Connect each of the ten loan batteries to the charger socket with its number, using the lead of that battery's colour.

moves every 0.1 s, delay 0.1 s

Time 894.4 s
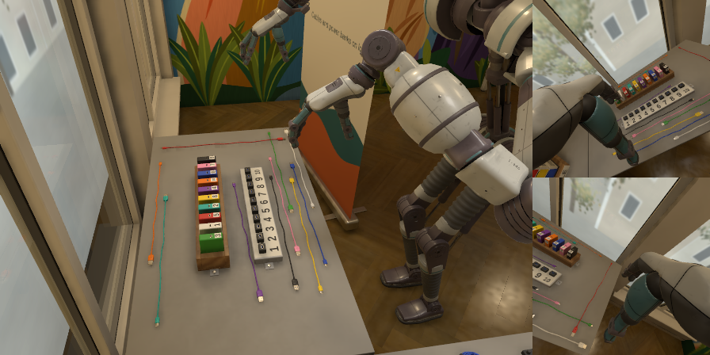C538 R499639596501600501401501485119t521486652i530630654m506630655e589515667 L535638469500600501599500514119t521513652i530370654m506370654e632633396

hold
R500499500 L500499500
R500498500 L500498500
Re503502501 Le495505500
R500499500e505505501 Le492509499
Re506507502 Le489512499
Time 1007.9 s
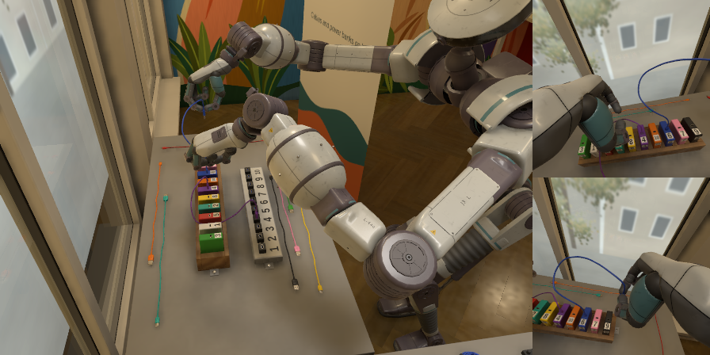C538 R455657527493593463400494502000t524545634i528567636m509556578e545652636 L463664468483593533595506532006t524461633i526422635m509446593e569656375

R541511468 L514495449e533496467
R541513468 L514496450e533493469
R540514467 L513495452
R539518468 L513497454
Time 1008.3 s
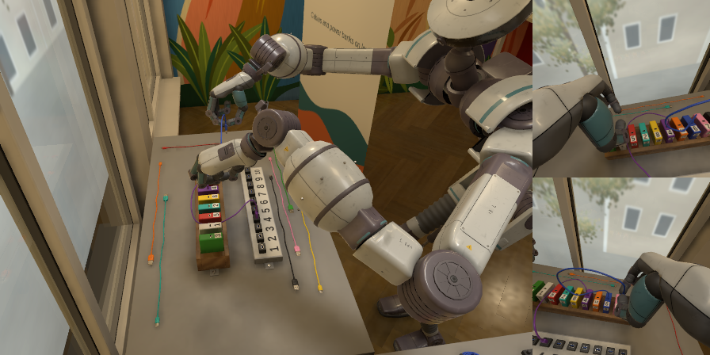C538 R473662514493593463400494502000t524545634i528567636m509556578e544656633 L469662447483593533595506532006t524461633i526422635m509446593e583654362

R535525471 L510497462
R530534474e498517489 L507497472
R521542479e501519491 L504499486
R514547483e504522492 L501500496
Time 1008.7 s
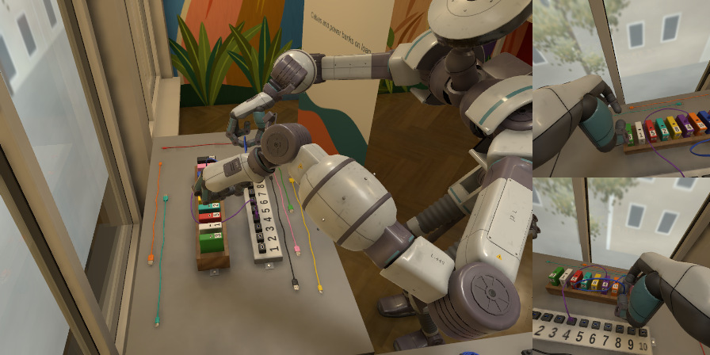C538 R486675503494593463400494502000t524545634i528567636m509556578e543664629 L473660434483593534595506532006t524461633i526422635m509446593e592653356

R507549488e507524495
R503546492e508522497
R501538494 L500500500
R501527496
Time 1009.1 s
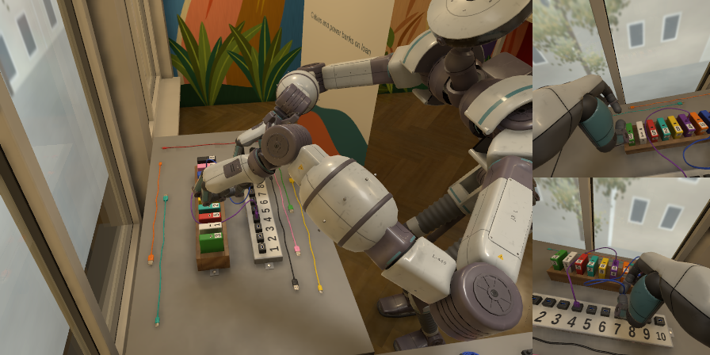C538 R488694499494593463400494502000t524545634i528567636m509556578e546673627 L472661434483593533595506532006t524461633i526422635m509446593e592653356

R501514498
hold
R500500500
hold
hold
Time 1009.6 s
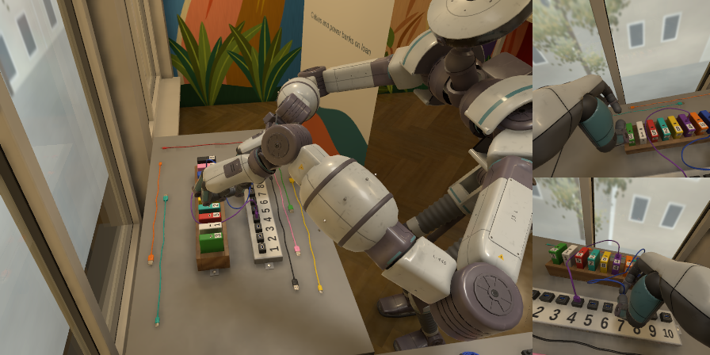C538 R488698498494593463400494502000t524545634i528567636m509556578e547675627 L473660434483593533595506532006t524461633i526422635m509446593e592653356

hold
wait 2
R500501496
R501503490
R502505487
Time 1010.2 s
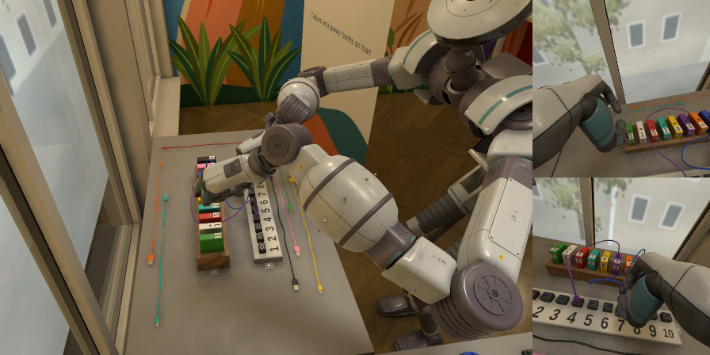C538 R488698497494593463400494502000t524545634i528567636m509556578e547676625 L473660434483593533595506532006t524461633i526422635m509446593e592653356

R502506487
R501506489
R501507493
R501507496
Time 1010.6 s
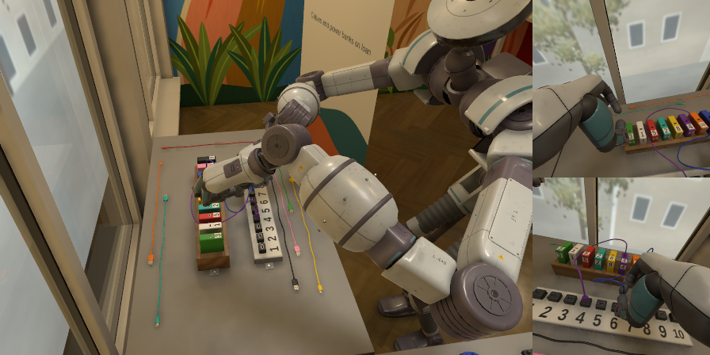C538 R489701492494593463400494502000t524545634i528567636m509556578e545678621 L472661434483593533595506532006t524461633i526422635m509446593e592653356

R501507498
R500507499
R500507500
R500506500
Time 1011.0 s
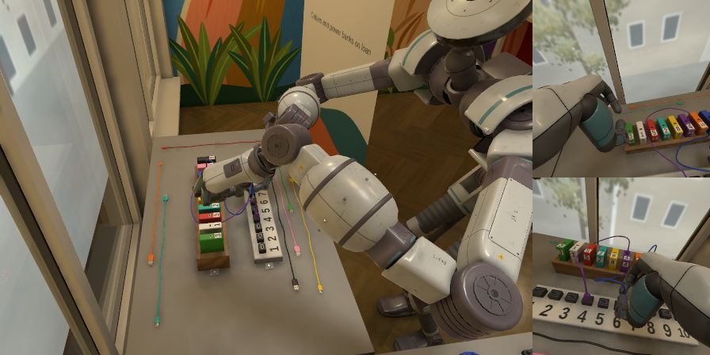C538 R489704491494593463400494502000t524545634i528567636m509556578e546680621 L472660434483593533595506532006t524461633i526422635m509446593e592653356

R500506500
R500505500
R500504500
R500503500
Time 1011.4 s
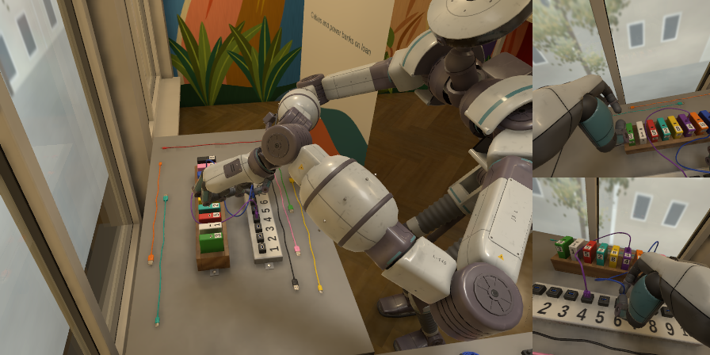C538 R489706491494593463400494502000t524545634i528567636m509556578e547681621 L473660434483593533595506532006t524461633i526422635m509446593e592653356

hold
hold
R500504500t504526484i506475482
R500507500
R500508500
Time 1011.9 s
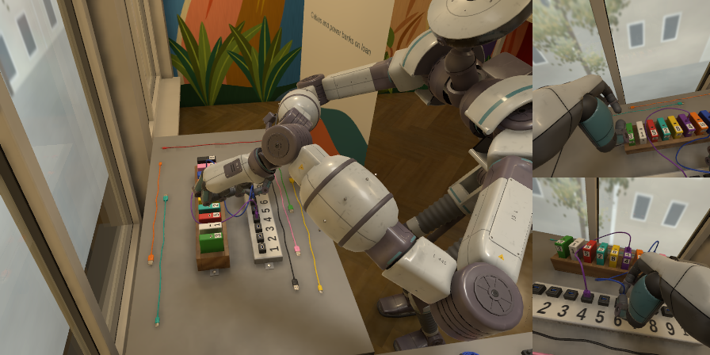C538 R489707491494593463400494502000t524545634i527567636m509556578e547682621 L473660434483593533595506532006t524461633i526422635m509446593e592653356

R500508500
R500510500
R500511500
R500511500
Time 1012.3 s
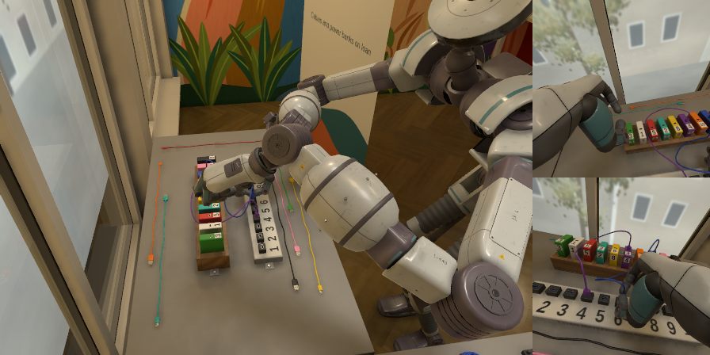C538 R489708491494593463400494502000t524545633i527567636m509556578e547682621 L473660434483593533595506532006t524461633i526422635m509446593e592653356

hold
hold
R500503500i506475482 Li500501500
R500500500t503519489i504483488m500499504
Rt501504497i501499496m500499507
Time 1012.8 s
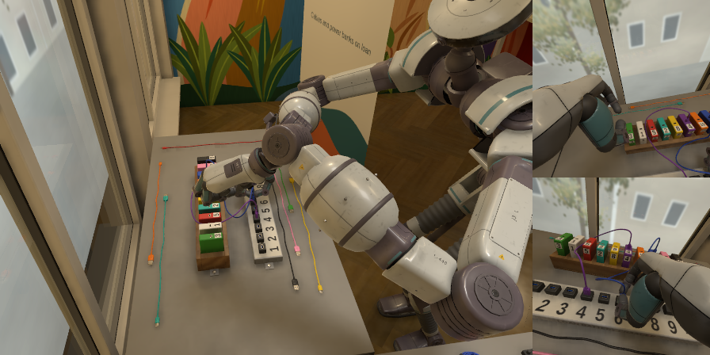C538 R489709491494593463400494502000t524545633i527567636m509556579e547683621 L473661434483593533595506532006t524461634i526423635m509446593e592653356

Rt500493500i499511499m500497511 L501500503
Rt500491500i498513499m500501509 L509501515498501500500
R499497501t500489502i498514501m500500507 L518502529497502499500
R499486506t500495500i499505500m500500504 L524503541496502498500e487498508
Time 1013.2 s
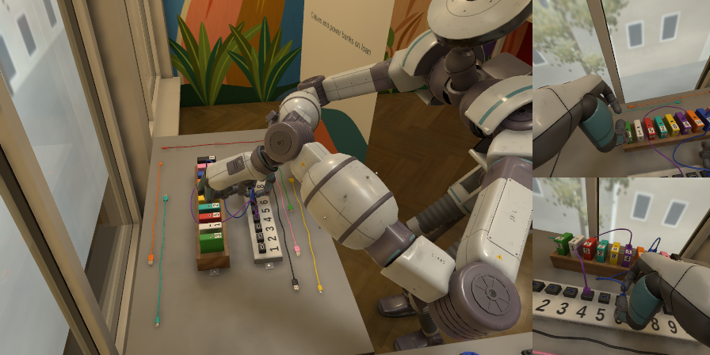C538 R489708491494593463400494502010t524537633i526580635m509555590e547682621 L476661440484594532595506530006t524461634i526423635m509446593e590653357

R499472511500499500500t500499500 L527503547496503498500
R498459515500498500500i500498500e495475513 L530504550495503498500
R498452518501497499500t500501500e494470515 L530504549495503498500
R497448520500495499500e497468518 L529504549495503498500
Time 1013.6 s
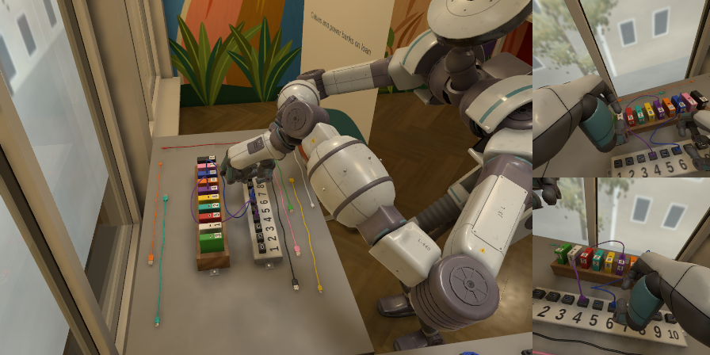C538 R488693497495593463400494499010t524536633i526580635m509554593e546673626 L488663460487596526596506527006t524461634i526423635m509446593e582653363

R497449522500492500500e501469520 L529504549496503498500
R496453529500490500500e508470527 L530504550496504497500
R495459537500489499500e516471533 L529503550495504497500
R494470546500488499500e526475539 L529503550495503498500
